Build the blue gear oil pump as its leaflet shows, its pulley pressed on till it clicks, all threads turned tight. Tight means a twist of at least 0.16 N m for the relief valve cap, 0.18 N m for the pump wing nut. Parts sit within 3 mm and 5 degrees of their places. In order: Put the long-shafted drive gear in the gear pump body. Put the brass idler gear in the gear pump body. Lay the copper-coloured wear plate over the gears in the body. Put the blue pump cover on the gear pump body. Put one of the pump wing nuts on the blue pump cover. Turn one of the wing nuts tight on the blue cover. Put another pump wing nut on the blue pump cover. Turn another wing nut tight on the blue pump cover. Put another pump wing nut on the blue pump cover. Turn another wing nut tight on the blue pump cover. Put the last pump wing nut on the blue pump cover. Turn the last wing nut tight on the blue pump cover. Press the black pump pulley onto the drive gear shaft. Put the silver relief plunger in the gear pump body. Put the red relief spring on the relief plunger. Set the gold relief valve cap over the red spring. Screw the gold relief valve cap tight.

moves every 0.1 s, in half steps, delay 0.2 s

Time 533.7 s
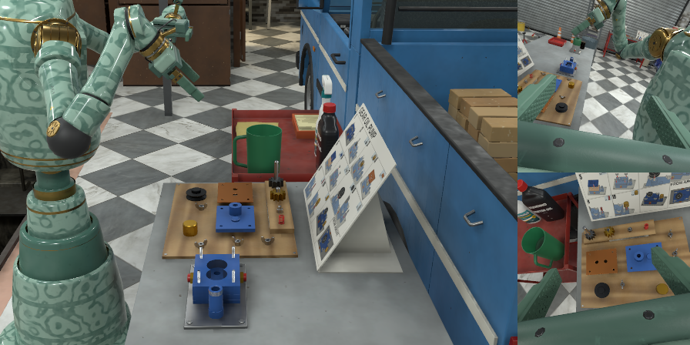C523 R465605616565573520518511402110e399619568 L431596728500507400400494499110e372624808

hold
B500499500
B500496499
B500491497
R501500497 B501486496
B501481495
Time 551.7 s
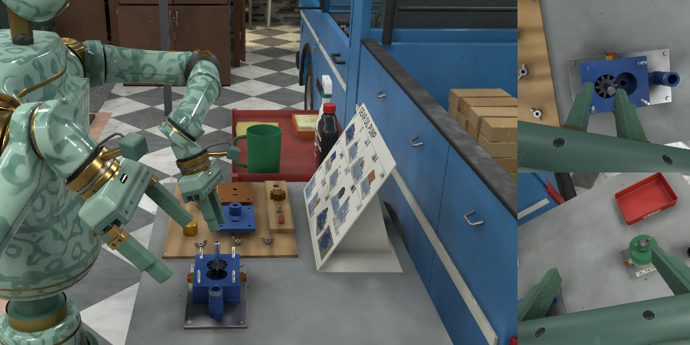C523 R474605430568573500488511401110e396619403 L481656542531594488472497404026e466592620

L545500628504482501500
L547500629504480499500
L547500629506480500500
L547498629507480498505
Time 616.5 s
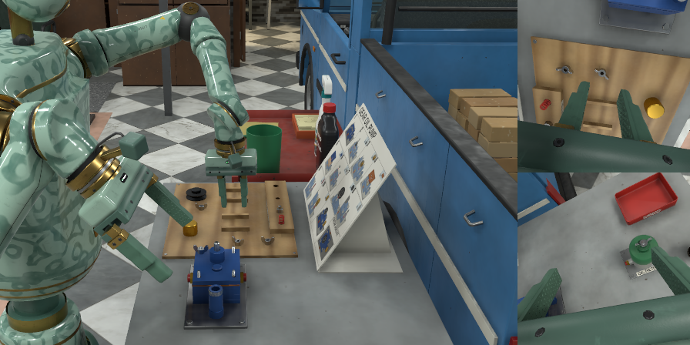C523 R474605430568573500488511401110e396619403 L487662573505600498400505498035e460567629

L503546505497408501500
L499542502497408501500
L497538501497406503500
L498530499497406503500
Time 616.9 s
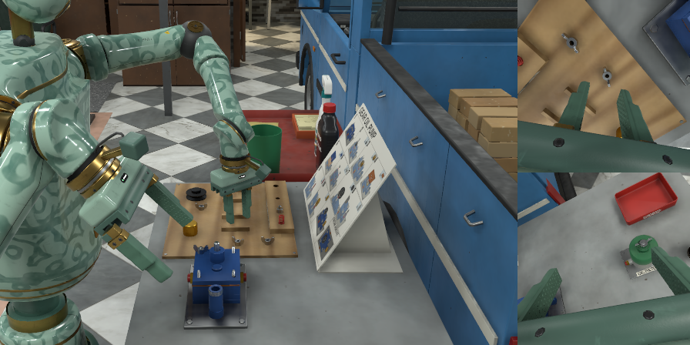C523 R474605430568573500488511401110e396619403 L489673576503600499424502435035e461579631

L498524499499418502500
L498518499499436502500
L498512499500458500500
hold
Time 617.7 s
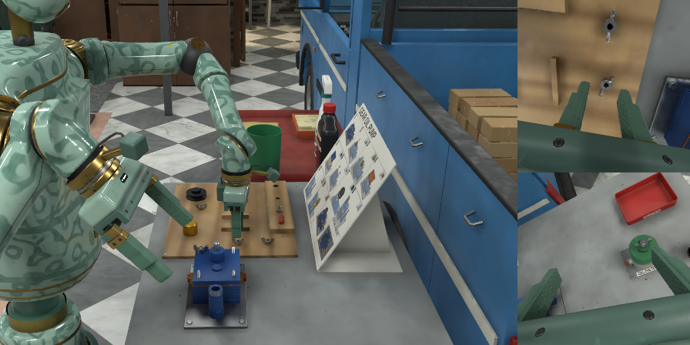C523 R474605430568573500488511401110e396619403 L488681576500600500491500400035e461589632

L499524497500496500500
L500528500
L500526500
L498518499
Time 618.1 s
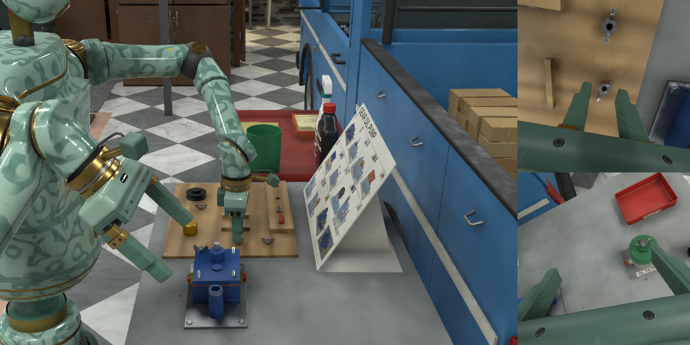C523 R474605430568573500488511401110e396619403 L488685575500600500493500400030e462591631

L498510499
hold
hold
L500498500498500499470
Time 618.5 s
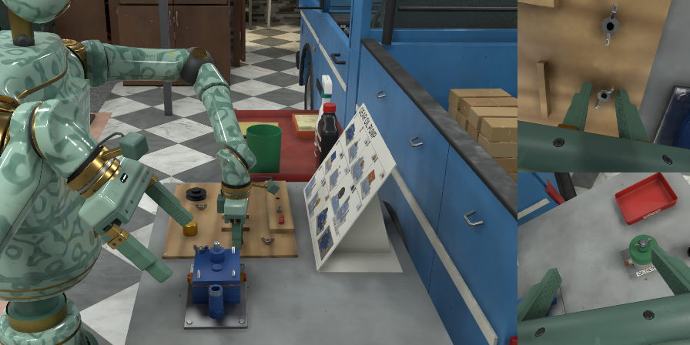C523 R474605430568573500488511401110e396619403 L488688575500600500494500400030e462594630

hold
hold
hold
hold
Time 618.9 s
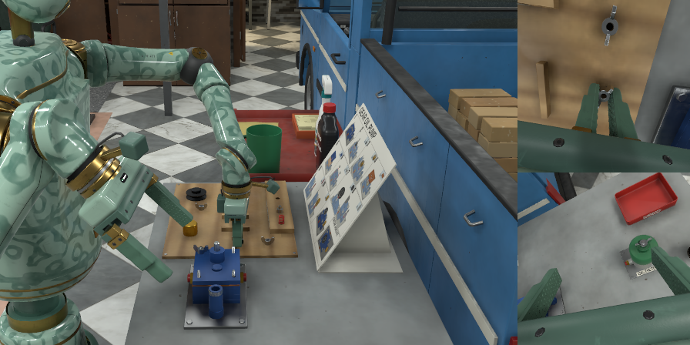C523 R474605430568573500488511401110e396619403 L488688575500600500493500400013e462594630

hold
L499480502e503482499
L499458502500498500500
L500428500499488496500
L502404494497474491500
L503388478494458487500
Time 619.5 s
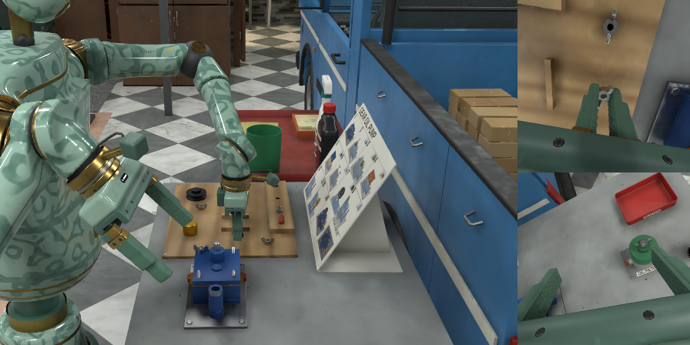C523 R474605430568573500488511401110e396619403 L488682575501600499495499400013e462591631

L503388453490446484500
L502420415489442488500
L501458380485442493500
L501484361485442499500e544516403
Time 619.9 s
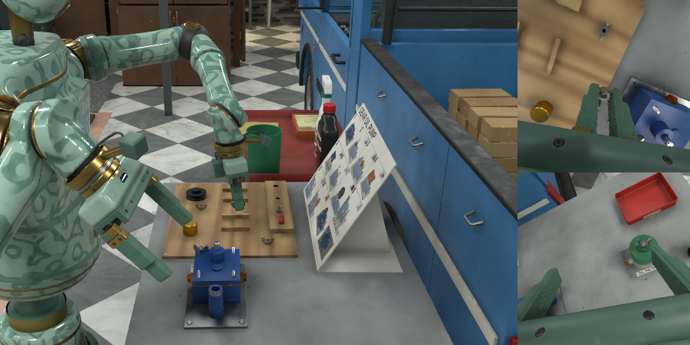C523 R473605430568573500488511401110e396619403 L489659568512599496527493404013e460580634

L501494360484442503500e540522391
L498502363487442506500
L496508370491442510500
L495528399496440513500
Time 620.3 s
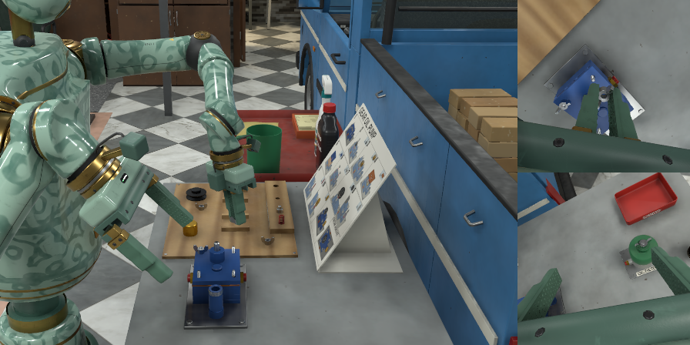C523 R474605430568573499488511401110e396619403 L490656540513599493565486425013e468582615

L494550433503442516500
L496552467506454514500
L495542488505466510500
L496524499503482505500
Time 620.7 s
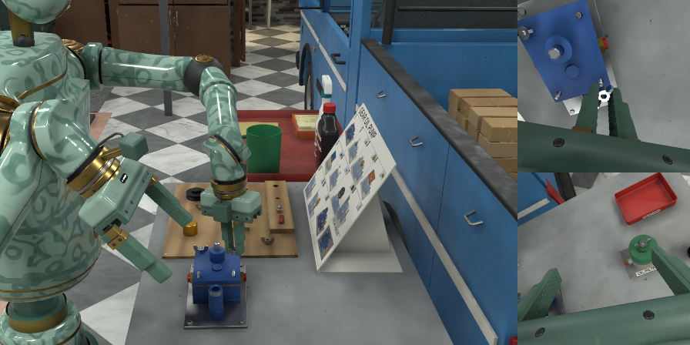C523 R474605430568573499488511401110e396618403 L489663521504600498591495459013e470591592

hold
L500500500500500500500
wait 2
L498502499
L498506499
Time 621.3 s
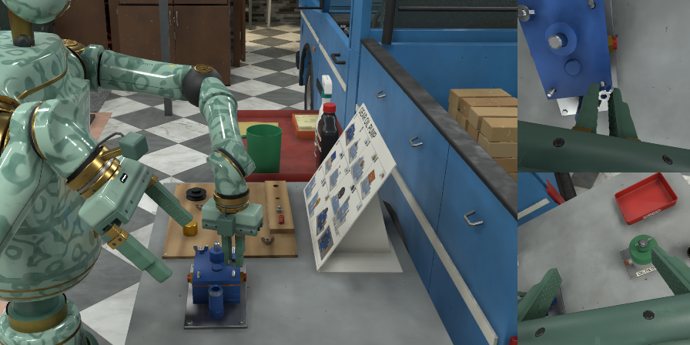C523 R474605430568573500488511401110e396619403 L488668521501600500595500469013e470595588

L498508499
L500508500
L500508500
L498510499502500501500
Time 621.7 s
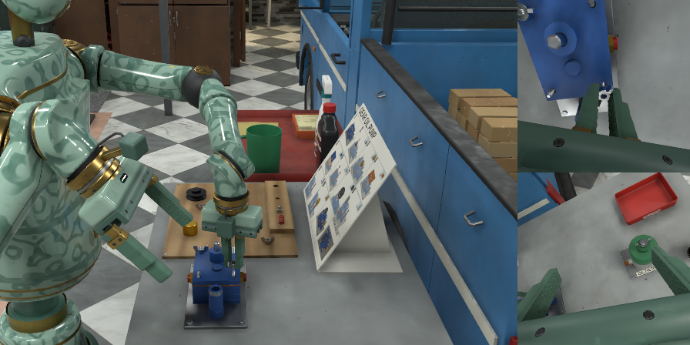C523 R474605430568573500488511401110e396619403 L488669520500600500595500469013e470596587

L497510501
L499508502
L499508502
L500510500
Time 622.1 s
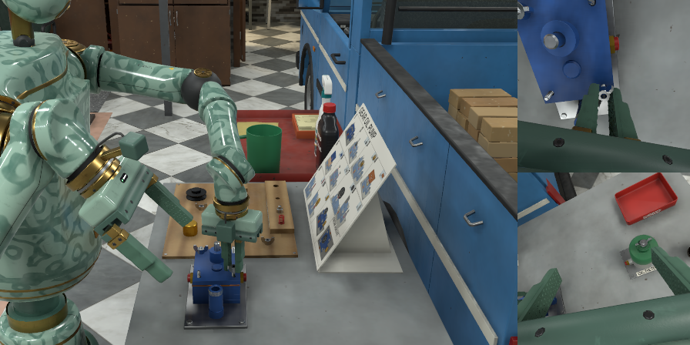C523 R474605430568573500488511401110e396619403 L488671520500600501595500469013e469597586

L500510500
L500508500
hold
hold
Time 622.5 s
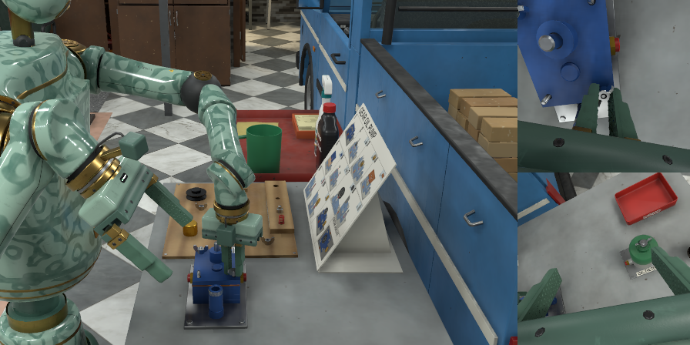C523 R474605430568573500488511401110e396619403 L488673520500600501595500469013e469598586

hold
L501502503501546498500
L501502503501592498500
L501502503502612501500
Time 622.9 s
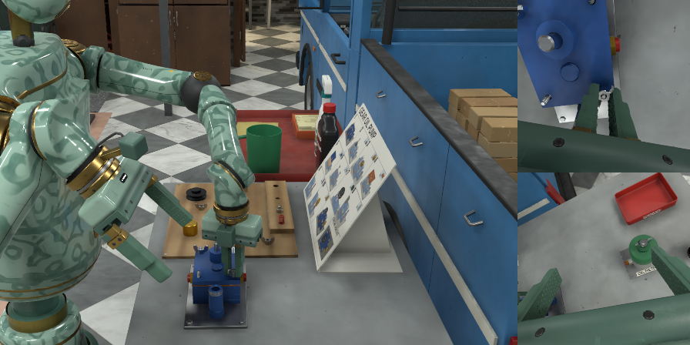C523 R473605430568573500488511401110e396619403 L488673520500600501594500466013e469598586

L502504501504616499500
L502504501504616499500
L502502501502616501500
L502502501502614501500
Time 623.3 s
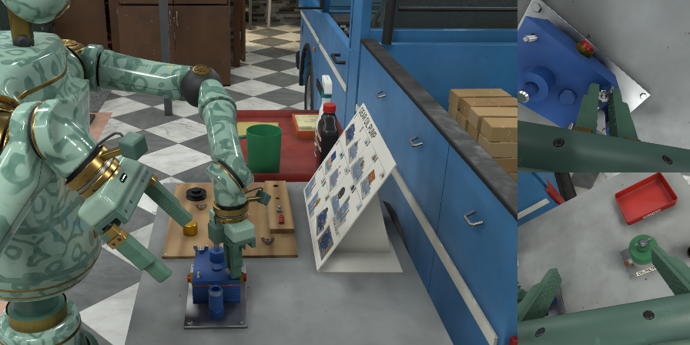C523 R473605430568573500488511401110e396619403 L488674520501600500539500408013e469595585

L501502503503614499500
L501502503503616499500
L502502501504616499500
L502502501504616499500
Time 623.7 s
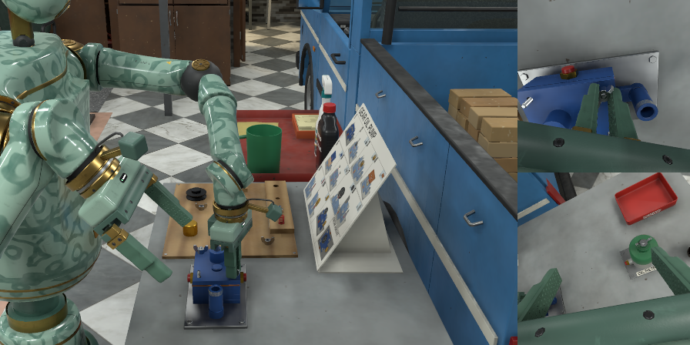C523 R473605430568573500488511401110e396619403 L488674520501600499458499409013e470591585

L502502501504614501500
L501502503504614501500
L501502503503614499500
L501502503503616499500
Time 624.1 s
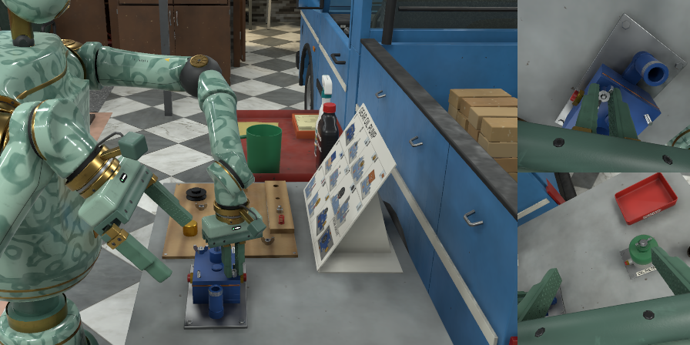C523 R473605430568573500488511401110e396619403 L488674520500600499404499471013e470588583

L501502503504616499500
L501502503504616499500
L501502503504614501500
L501502503504614501500
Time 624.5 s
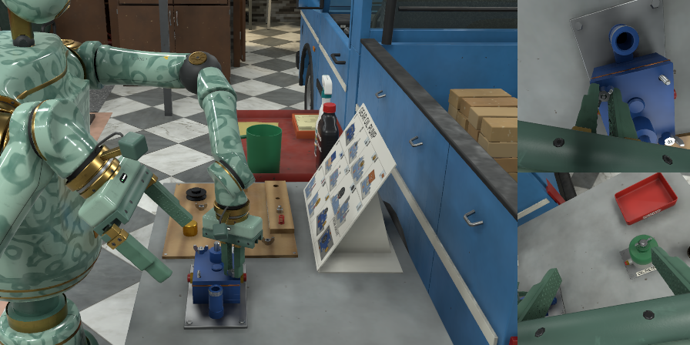C523 R473605430568573500488511401110e396619403 L488674520499600499415500553013e469586582

L501502503503616499500
L501502503503614499500
L501502503504606501529
L501502503504568501500
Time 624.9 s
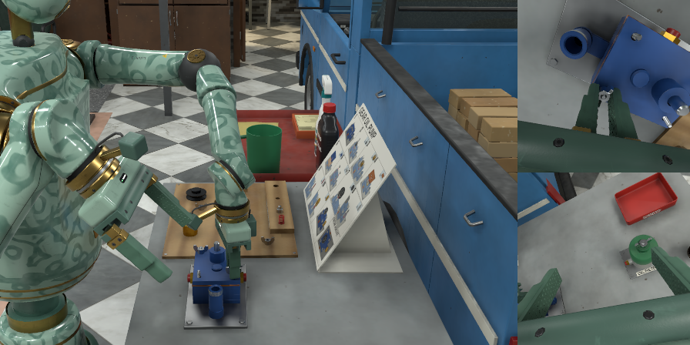C523 R473605430568573500488511401110e396619403 L488674520499600499483501598013e469585581

L501502503503528499500
hold
L500498500500492500500
L500498500498452499500
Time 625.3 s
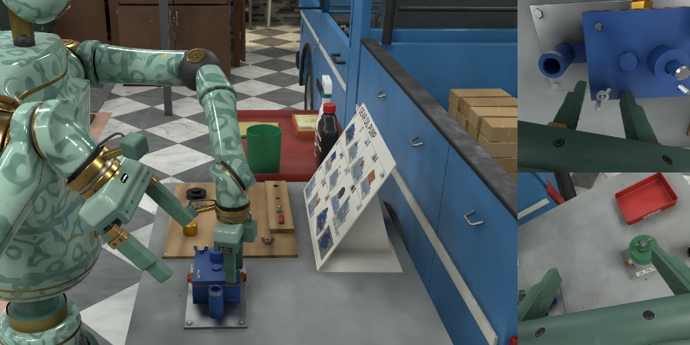C523 R474605430568573500488511401110e396619403 L488674520499600500524500597042e469584580

L500498500498410499500
L497498501498388499500
L498500499496386499500
L500500500496384499500
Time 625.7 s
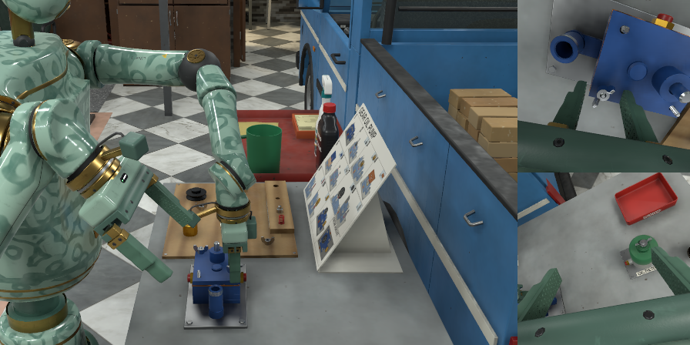C523 R474605430568573500488511401110e396619403 L488674520499600500480500598042e469584580

L500500500498384499500
L500498500498386499500
L498500499496386499500
L497500501496386499500
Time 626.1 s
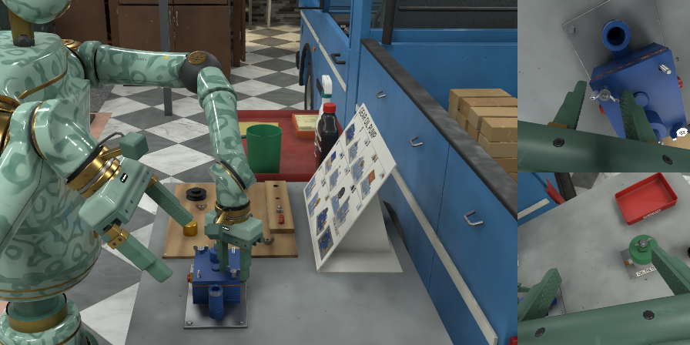C523 R474605430568573500488511401110e396619403 L488674520499600500413500548042e469586582

L497500501498384499500
L500498500498386499500
L500498500499386497500
L500500500499384497500e499518508
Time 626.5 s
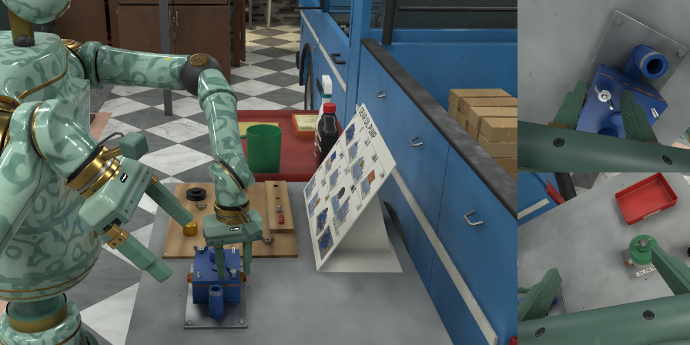C523 R474605430568573500488511401110e396619403 L488674520500600499406500466042e470587583

L498500499496384499500
L499500502496386499500
L499500502498386499500
L500500500498386499500
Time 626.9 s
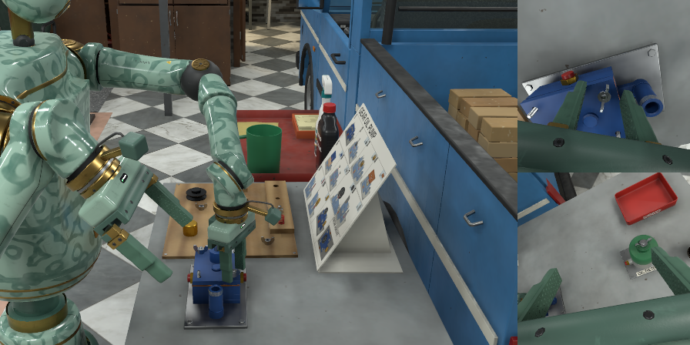C523 R474605430568573500488511401110e396619403 L488674520501600499464500407042e470591584

L498500499498386499500
L498500499498386499500
L500498500498386499500
L498500499498386499500
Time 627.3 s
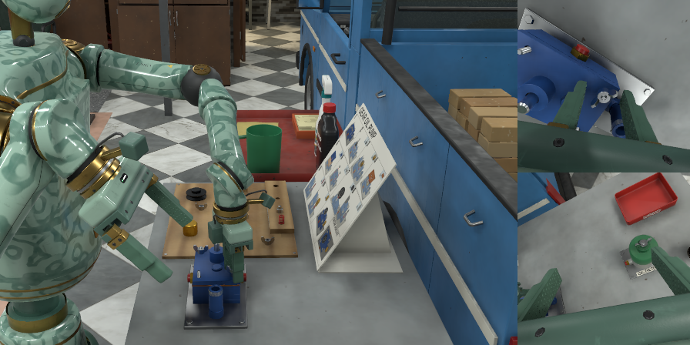C523 R474605430568573500488511401110e396619403 L488674520501600500546500411042e469594585

L497500501499384497500
L497500501499386497500
L500498500496394499500
L500500500498432499500
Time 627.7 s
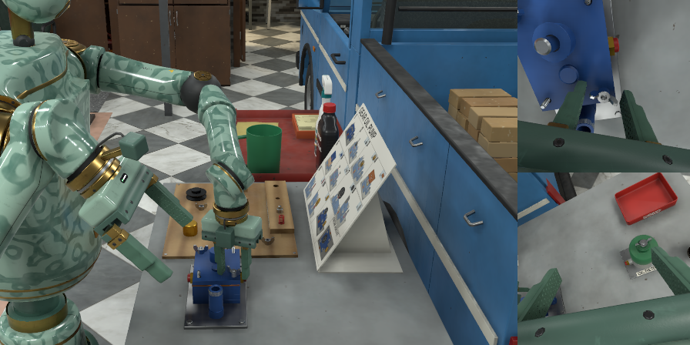C523 R474605430568573500488511401110e396619403 L488674521501600501597500476042e469598586

L500500500500474500460
L498500499500496500460
L498498499500502500460
hold
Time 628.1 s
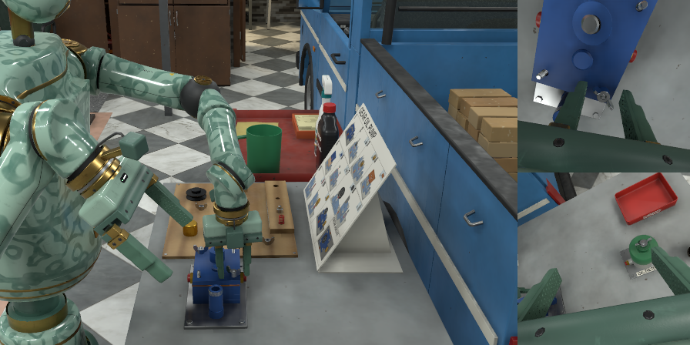C523 R474605430568573500488511401110e396619403 L488674520500600501598500517027e469601586

L499498502500508500500
L499498502500546500500
L499498502502588501500
L499500502502608501500
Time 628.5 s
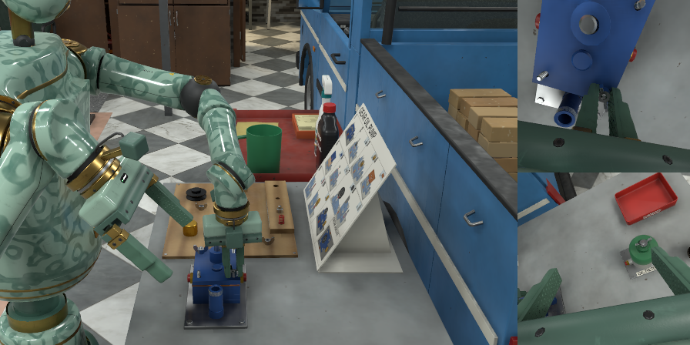C523 R474605430568573500488511401110e396619403 L488674520500600501599500511013e469601586

L499500502503612499500
L501500503504612499500
L501500503504612499500
L501500503503612499500
